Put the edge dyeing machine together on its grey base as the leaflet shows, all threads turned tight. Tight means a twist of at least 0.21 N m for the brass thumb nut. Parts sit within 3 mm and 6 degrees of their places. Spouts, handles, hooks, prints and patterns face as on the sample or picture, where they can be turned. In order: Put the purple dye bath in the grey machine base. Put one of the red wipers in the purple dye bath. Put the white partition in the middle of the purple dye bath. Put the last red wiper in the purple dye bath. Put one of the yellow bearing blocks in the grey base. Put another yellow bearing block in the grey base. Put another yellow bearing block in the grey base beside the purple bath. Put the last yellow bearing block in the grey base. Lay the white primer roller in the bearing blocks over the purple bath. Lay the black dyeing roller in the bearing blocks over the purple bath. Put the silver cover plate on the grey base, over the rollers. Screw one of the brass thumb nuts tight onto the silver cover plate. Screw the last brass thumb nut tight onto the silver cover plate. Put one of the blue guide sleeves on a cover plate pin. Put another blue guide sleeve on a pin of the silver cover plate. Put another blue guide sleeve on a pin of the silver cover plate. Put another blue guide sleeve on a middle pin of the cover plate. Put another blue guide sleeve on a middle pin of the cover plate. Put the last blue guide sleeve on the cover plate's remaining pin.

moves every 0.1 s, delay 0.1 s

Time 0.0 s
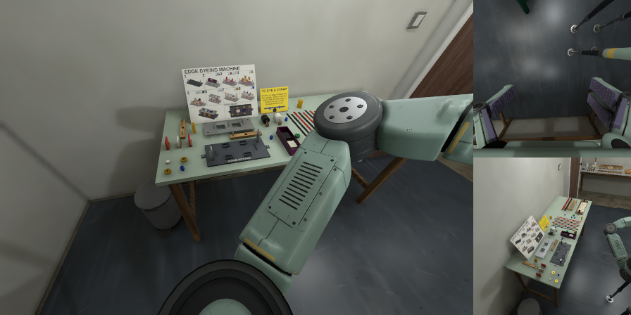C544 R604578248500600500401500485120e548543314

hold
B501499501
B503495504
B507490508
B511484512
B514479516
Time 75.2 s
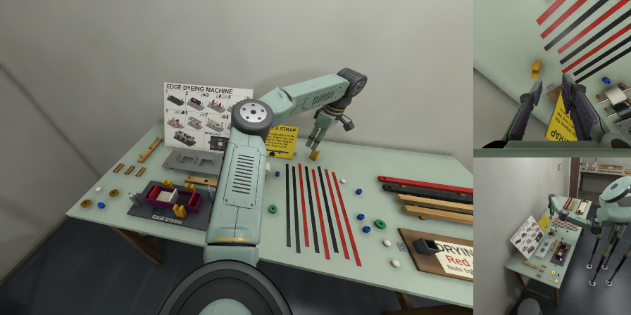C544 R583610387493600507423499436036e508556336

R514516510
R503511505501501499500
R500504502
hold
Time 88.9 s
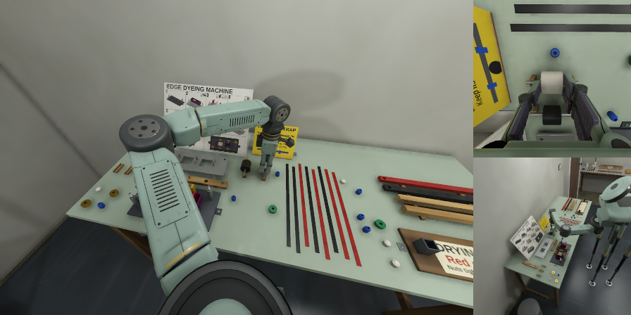C544 R530625370500600500480500402039e451559325

R487467495
R476465491
R462470486
R454479483
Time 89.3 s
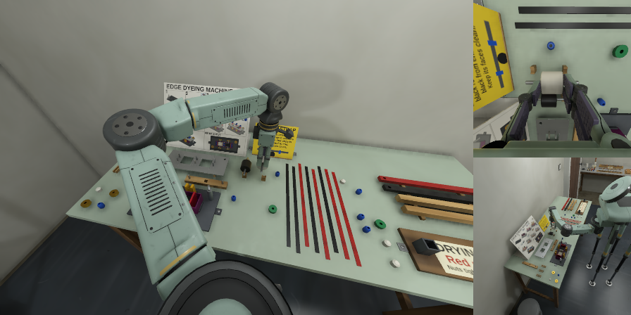C544 R524613368500600501480501402039e447553320

R448486482
R448491481
R447494481
R447495481
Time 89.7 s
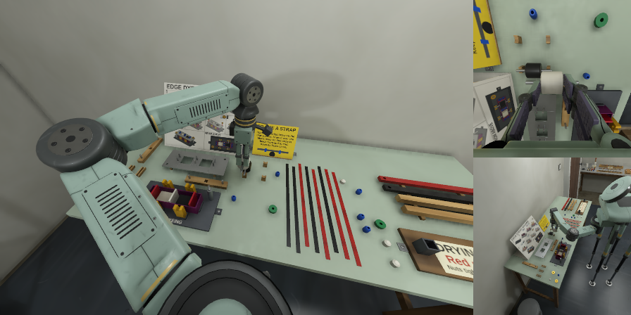C544 R503606360501600501480501402039e431551305

R446496481
R446496480
R448496481
R447496481
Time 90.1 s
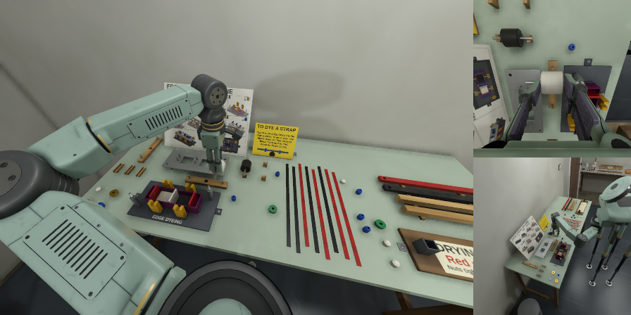C544 R480604352501600501480501402039e419554286

R446496481
R447496481
R446497481
R448499482e495497460
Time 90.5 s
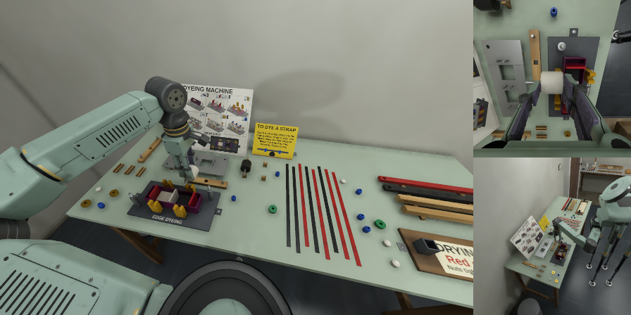C544 R457602344501600501479501402039e411557267

R451506482e498493461
R457512484e498501468
R472517490e498507482
R486519495
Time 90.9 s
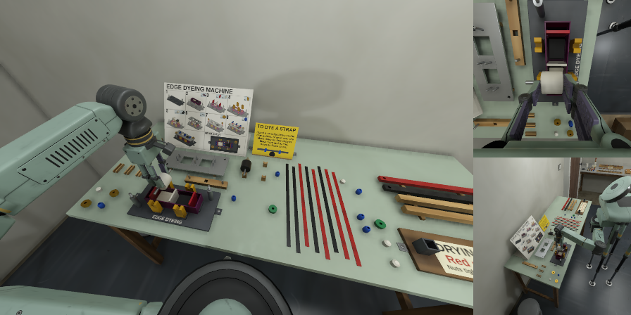C544 R436604336501600500479501402039e409557251

R496516499
R500511500
R501506500
hold
